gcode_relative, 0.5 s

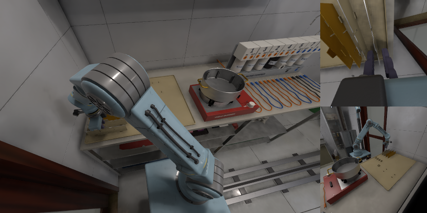R 397 396 117, 0 -1 -100, -100 1 0, 18. Base. Head -12 51. Camera 15 169 647, 62 -13 -77, -21 -98 0

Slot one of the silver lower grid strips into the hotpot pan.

G91 G1 X-0.2 Y-0.1 Z-5.8
